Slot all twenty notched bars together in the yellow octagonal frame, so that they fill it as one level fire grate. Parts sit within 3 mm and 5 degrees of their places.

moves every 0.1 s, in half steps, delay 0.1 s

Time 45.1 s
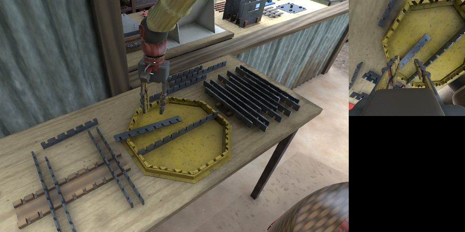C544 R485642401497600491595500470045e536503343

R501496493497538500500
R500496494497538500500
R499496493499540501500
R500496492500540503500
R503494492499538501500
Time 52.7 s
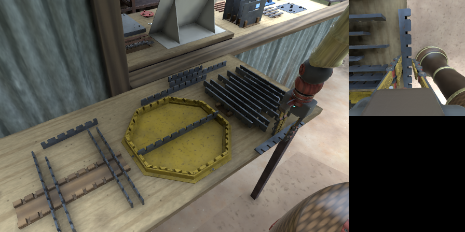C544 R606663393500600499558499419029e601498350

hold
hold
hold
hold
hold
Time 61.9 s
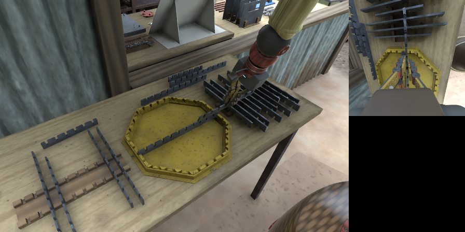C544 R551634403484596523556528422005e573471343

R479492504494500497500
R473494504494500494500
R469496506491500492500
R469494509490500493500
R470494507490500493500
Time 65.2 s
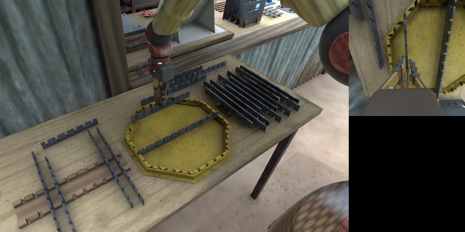C544 R492649417502600499558498419005e534507353

R504516499
R503512500
R500506503
R499500504
R500496494
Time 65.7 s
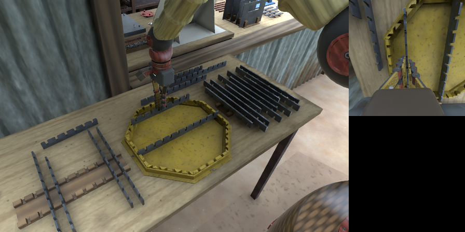C544 R492653418502600500558499419005e533510354

R503496486503500500500
R503498489501500501500
R500500497
R504506501
R506510503497500503500
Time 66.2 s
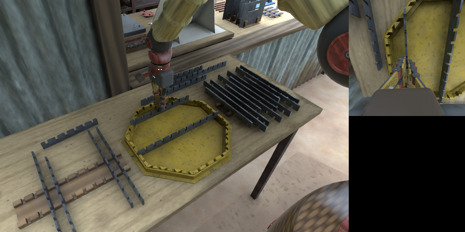C544 R491654417501600501558500419005e533510354

hold
hold
hold
hold
hold
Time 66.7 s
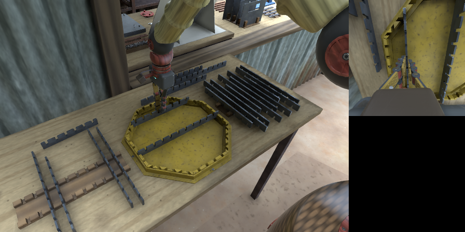C544 R491656417500600500558500419005e533511355

R503496500500500500512
hold
hold
hold
hold
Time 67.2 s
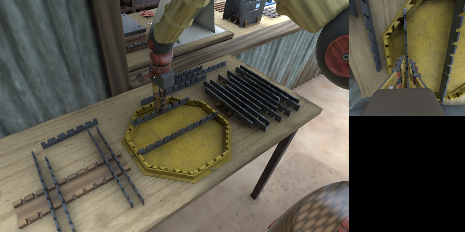C544 R491655417500600500558500419016e534511355

hold
hold
hold
R503474497
R501452493500498500500
R486432475500492500500
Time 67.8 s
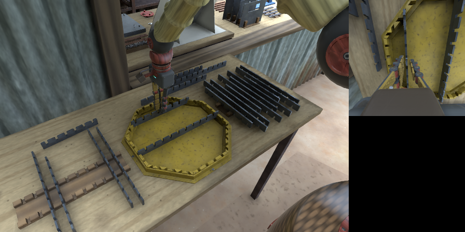C544 R491651417500600500558500419018e534507354

R472434446500486500500
R456446428500474500500
R450464420499466499500
R449482415499462499500
R449486418500460500500
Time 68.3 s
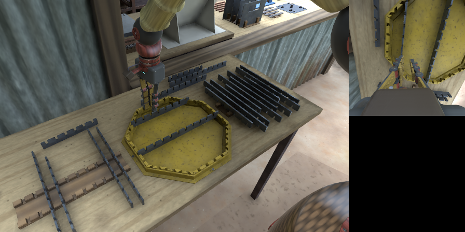C544 R480640400501600501576500435018e529496342

R450490417499460501500
R450490417497460500500
R449492415497462500500
R449492415500462500500
R449494415500460500500
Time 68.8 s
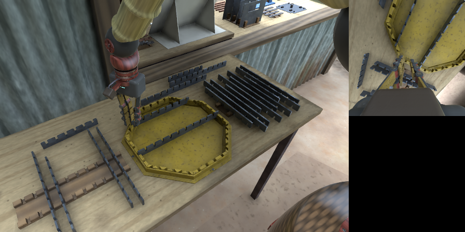C544 R466639379501600500594499465018e521492331

R449492415499460501500
R450492417497460500500
R449492418499462501500
R449492418499462501500
R449492415499462501500
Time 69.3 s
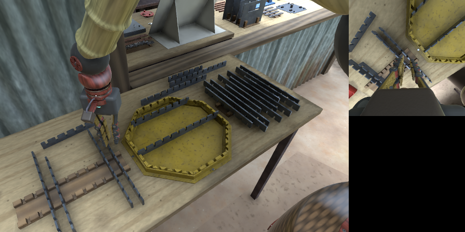C544 R453638357501600500600499499018e513490319

R449492415500460500500
R449492415500460500500
R450492417499460501500
R450492417497462500500
R450492417499462499500
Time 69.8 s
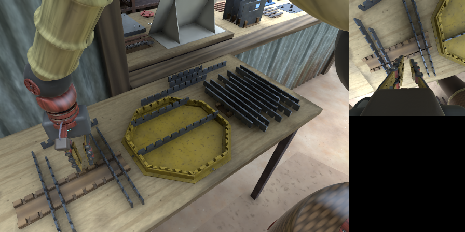C544 R439637336501600500594499534018e506490306

R447492417500462500500
R449492415499466501500
R450492417499472501500
R462494434499484501500
R473494453499492501500
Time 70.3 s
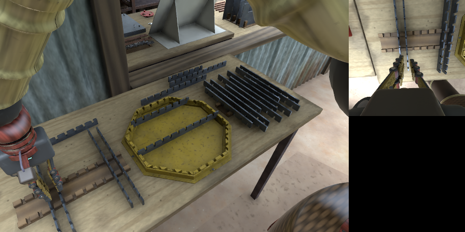C544 R426636315501600500582499558018e499493294

R489494477
hold
hold
hold
R494506511
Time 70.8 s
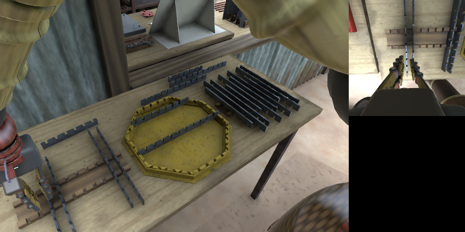C544 R424636312501600500581499559018e499494293

R482518527
R470536547
R463546557
R469558554
R476564541
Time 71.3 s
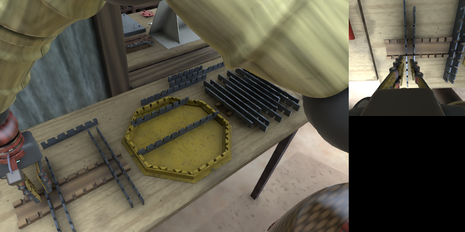C544 R416646323502600499581499559018e493508299

R490558521
R499546504
R503534497
R503528497
R503514500501502501500
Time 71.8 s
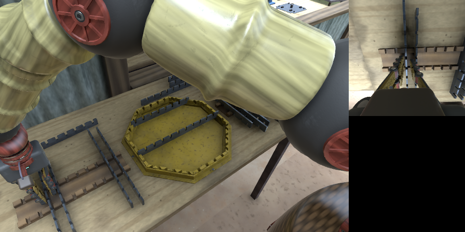C544 R414659326501600499581499559018e489518302

R503504500
hold
R504494499501498501482
hold
R501494499500500500500
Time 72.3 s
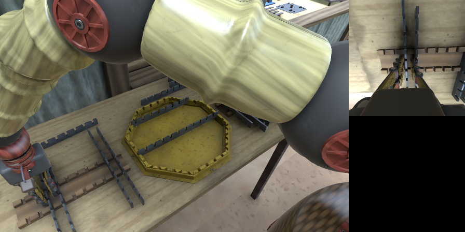C544 R414659326501600500581499559018e489518302

hold
R503498500
hold
R506496500
hold
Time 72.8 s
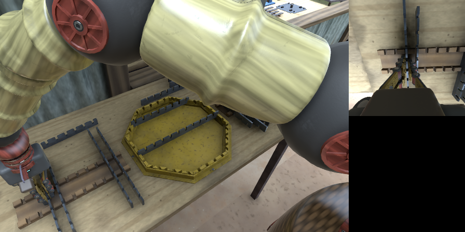C544 R414660326501600500581499558006e489519302

hold
hold
hold
hold
R506476500
R507454501
